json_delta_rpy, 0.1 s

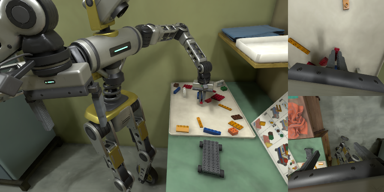R 289 -340 401, 0 0 -100, -81 -59 0, 110. L 319 397 51, 0 0 -100, -98 -21 0, 8. Base. Camera 587 -455 609, -56 66 -51, 80 60 -10

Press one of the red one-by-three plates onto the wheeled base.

{"left": {"position": {"x": 9.7, "y": -19.2, "z": 3.2}, "rotation": {"roll": 0.0, "pitch": 0.0, "yaw": 0.2}, "grip": 0.00}}
